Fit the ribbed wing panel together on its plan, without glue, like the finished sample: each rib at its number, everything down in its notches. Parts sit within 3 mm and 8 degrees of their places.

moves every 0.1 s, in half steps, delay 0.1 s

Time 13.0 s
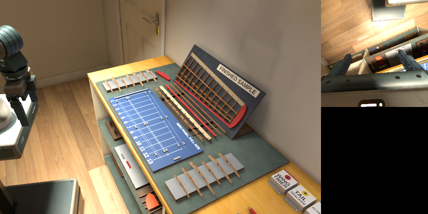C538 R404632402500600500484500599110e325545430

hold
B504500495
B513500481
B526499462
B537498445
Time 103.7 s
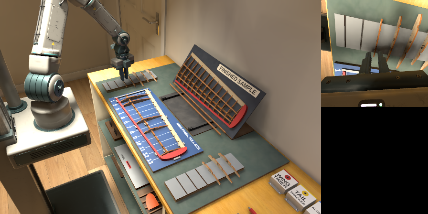C538 R456686542501600499579500561015e407563507

R489506524500526500500
R494510513500512500500
R498514503
R500512500
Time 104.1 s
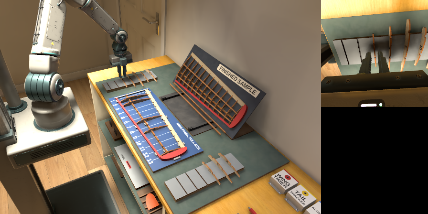C538 R454688547500600498588500547015e406565510

hold
R500502500
hold
hold
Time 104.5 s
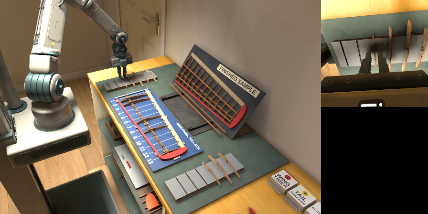C538 R454689547500600499588500547015e406566511

R506508487
R512518477
R510522480
R505518492
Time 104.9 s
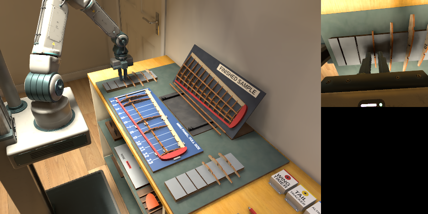C538 R456692544500600499588500547015e408567511

R500512500
R500508500
R500506500
R500504500501500498485
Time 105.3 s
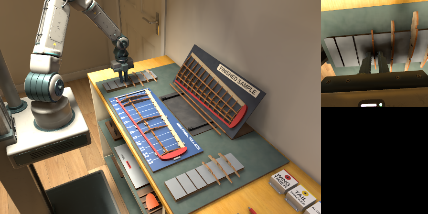C538 R456694544500600499588500547015e409568512

hold
hold
hold
R501498498
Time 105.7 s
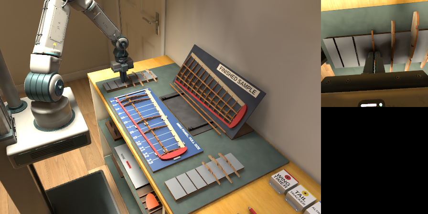C538 R456694544501600499588500547003e409568512

R501486498
R500470496
R507454485500496500500
R513450468499488502500
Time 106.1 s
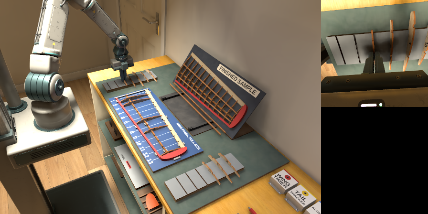C538 R456689542501600499588500548003e408564509

R530466438499476502500
R546486411500466500500
R557498389500460500500
R559500379500454500500
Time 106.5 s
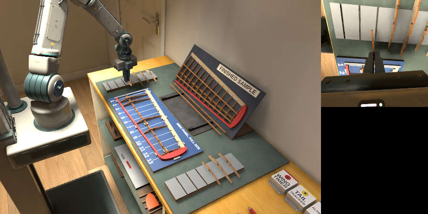C538 R465684526501600500575500567003e415559498

R560500374500452500500
R561500375500452500500
R562500374498452499500e548492448
R562500374498452499500
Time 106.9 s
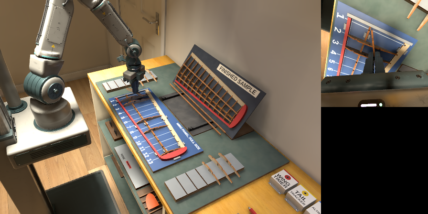C538 R478684500501600500547499588003e426556485

R561500375500452500500
R562500374500452500500
R562500374498452499500
R561498375498452499500
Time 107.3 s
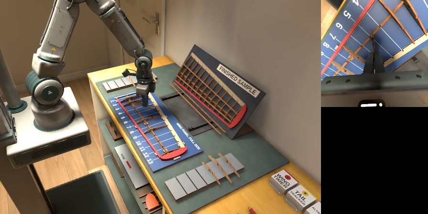C538 R492684474501600501514499599003e437556473

R560500374497452501500
R561500373499452502500
R561500375500452500500
R558500380500454500500
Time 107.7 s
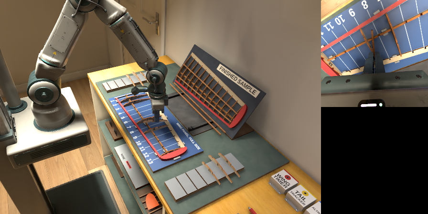C538 R505684448500600501480499598003e448560459

R550502397498460499500
R541506417498468499500
R527518446498478499500
R515530469500488500500
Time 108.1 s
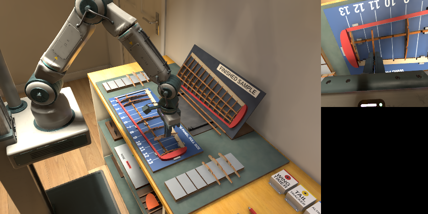C538 R514686430500600501457499590003e455565449

R506528487
R503518495
R500508500
hold
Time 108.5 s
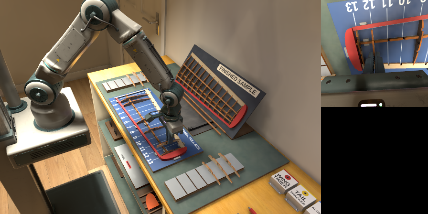C538 R515690428500600501455499589003e458567447

hold
hold
R500502500
R498506499
R498510499
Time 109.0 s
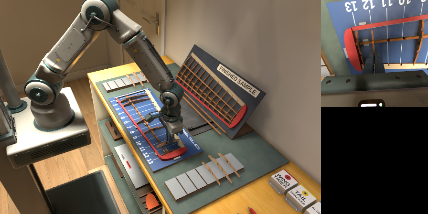C538 R515691429500600501455499589003e459567447

R497510501
R497510501
R497508501
R497506501500498500500
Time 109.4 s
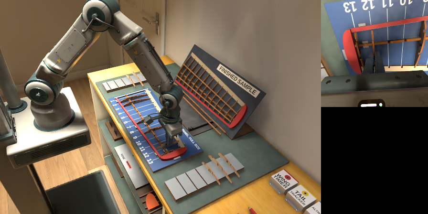C538 R515693429500600501455499589003e459568447

R497504501500494500500
R496504502500492500500
R496504502500492500500
R499506502500498500500
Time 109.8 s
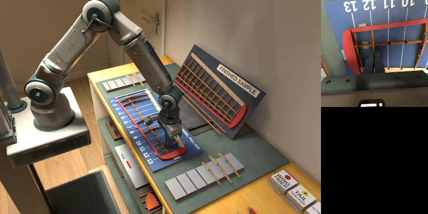C538 R515693429501600500452500588003e459568446

R500508500502504501500
hold
hold
R499500502500500500512
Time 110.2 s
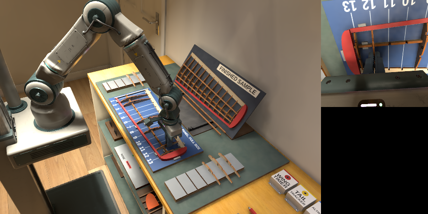C538 R515694429500600501453499588003e460569446

hold
R500500500
R501490498
R501476498
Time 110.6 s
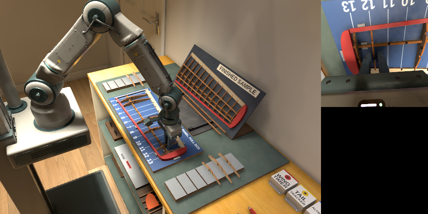C538 R515694429500600501453499588015e460568446

R505464496500506500500
R508460491500512500500
R523470479500528500500e501502513
R538486467500546500500e521520511
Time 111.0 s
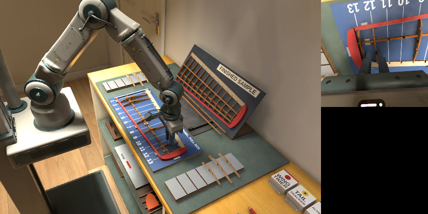C538 R517686426500600501463499593015e457566448

R551498457499560502500e536532504
R557502449500570500500e543540497
R559500445500574500500
R561500446500574500500
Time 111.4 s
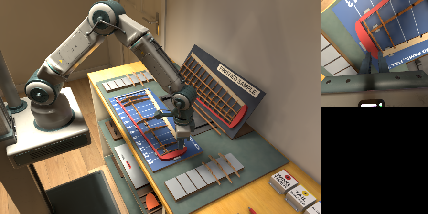C538 R529686417500600501510499599015e466574448

R561500446500574500500
R560500444498576499500
R559500445498574499500
R560500448501572498500
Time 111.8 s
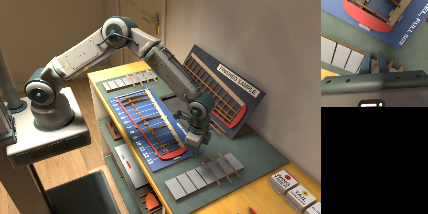C538 R542686405500600500560500580015e475586446

R554500454501564498500
R542500460500554500500
R528502475498536499500
R516508486498520499500
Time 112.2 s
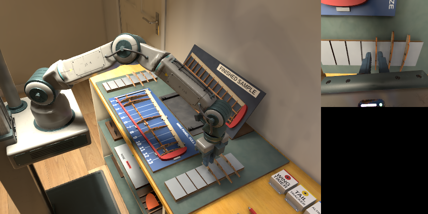C538 R551687397500600500586500551015e481597441

R507512493501510498500
R502514497
R500512500
hold
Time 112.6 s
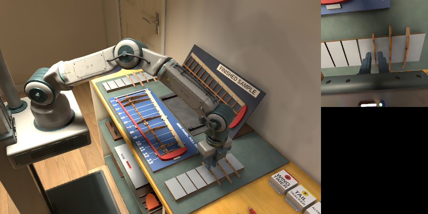C538 R552689396500600501588499547015e482599440

hold
hold
R507508485
R513518475
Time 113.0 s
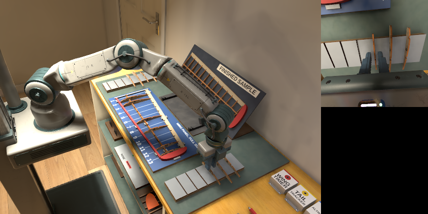C538 R552690396500600500588499547015e482600439

R510522480499500502500
R503518492
R500512500
R500510500
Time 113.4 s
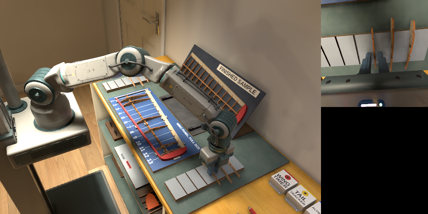C538 R554694393500600500588500547015e483605437

R500506500
R500502500498500499485
hold
hold
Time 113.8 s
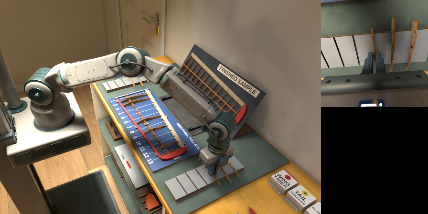C538 R554694393500600499588500547002e484605437

hold
R500498500
R499486502
R498470503500498500500
R492454509500492500500
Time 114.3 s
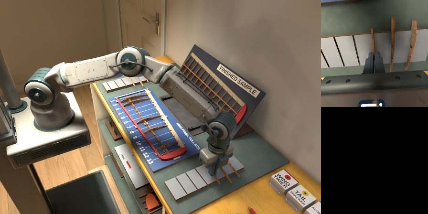C538 R554693393500600499588500547003e483603438

R482450517502482501500
R467464533502466501500
R453484551500450500500
R442496565500436500500
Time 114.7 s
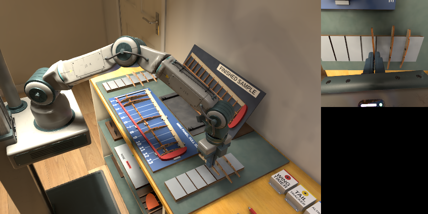C538 R549684398500600500578500562003e478591442

R436498570500430500500
R433500571499428502500e454434535
R432500573499428502500e454440530
R432500573501428503500e452444524
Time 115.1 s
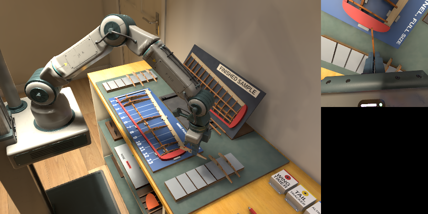C538 R535684412501600500538500593003e468577449

R433500571502428501500
R433500571502428501500
R436500570499430502500
R445502560499440502500
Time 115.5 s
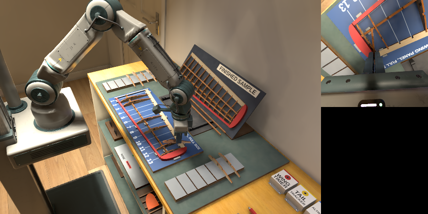C538 R520684427501600501486499599003e457566452

R457506548500452500500
R471518531502468501500
R482528517502482501500
R493528507
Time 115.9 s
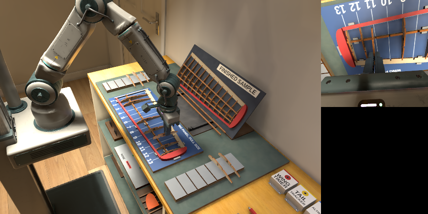C538 R512687436500600501456500590003e454564452

R499520502500498500500
R500510500
hold
hold
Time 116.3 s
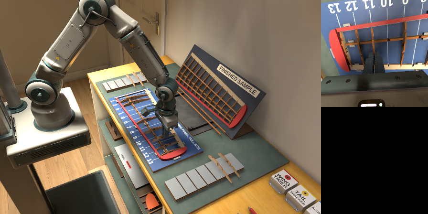C538 R511690437500600501455499589003e456565452

hold
R500502500
R500506500
R500510500
R500512500
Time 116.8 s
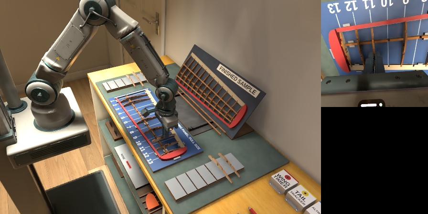C538 R511691437500600501455499589003e456566452

R500510500
R498508499
R496504500500498500500
R496502500499496502500
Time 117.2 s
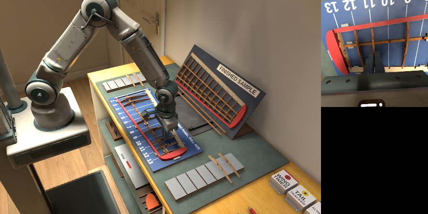C538 R511693437500600501455499589003e457566452

R496504502499492502500
hold
R500508500500500500500
R500508500500504500500
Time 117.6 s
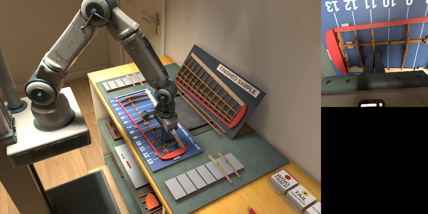C538 R511693437500600500452500588003e457566452

hold
hold
R500502500500500500512
hold
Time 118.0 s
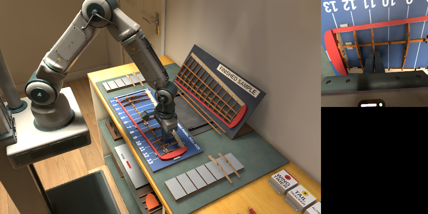C538 R511694437500600500453500588003e458567452

hold
hold
R500496500
R500484500
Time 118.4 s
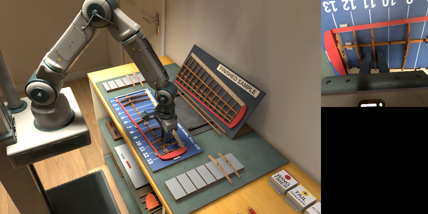C538 R511694437500600500453500588015e458567452

R501470498500502500500
R507462493500508500500
R519462486500518500500
R539476473502534501500
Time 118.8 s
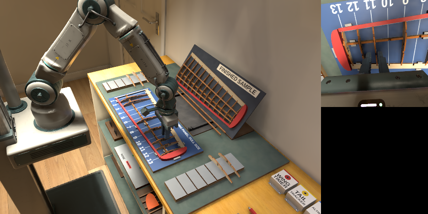C538 R513687435500600500459500591015e455564452

R558492459502552501500
R572500447500566500500
R580500442500572500500
R581500440500574500500
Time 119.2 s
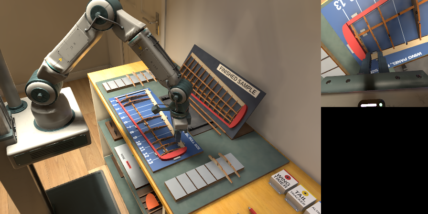C538 R527686426500600501502499600015e464572452

R582502439498574499500
R582500439498574499500
R581498440499576497500
R581500440501574498500
